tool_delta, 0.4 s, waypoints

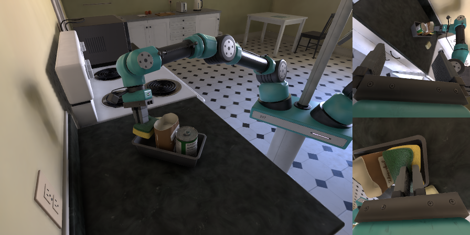R -134 395 535, 14 90 -40, -91 28 32, 9. L 511 170 526, -80 46 -39, -60 -55 58, 94. Camera 526, -2 59 81, 100 3 0

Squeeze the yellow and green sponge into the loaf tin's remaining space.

R501499501500500500497 L500500500
